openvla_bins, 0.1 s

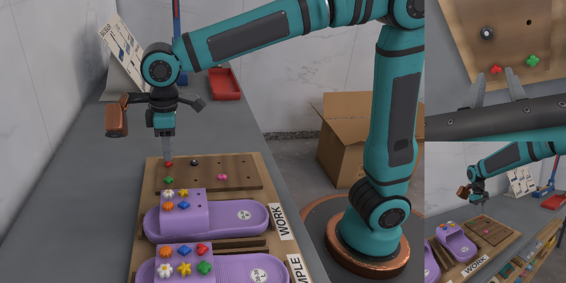R -112 25 828, 0 86 51, 9 50 -86, 34. Camera 512, 0 -86 -50

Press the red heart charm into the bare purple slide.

128 129 128 128 128 128 79
